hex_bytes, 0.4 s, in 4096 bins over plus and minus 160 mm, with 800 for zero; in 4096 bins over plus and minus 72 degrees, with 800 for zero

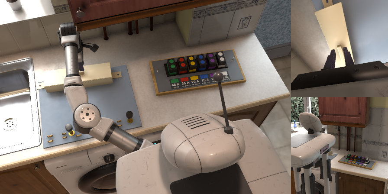R -299 1128 835, 2 100 0, 11 0 -99, 25. Base. Camera 1252, -1 86 51, 100 1 0

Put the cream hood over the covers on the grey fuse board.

6A18058937FC7F87BBC5C800800800
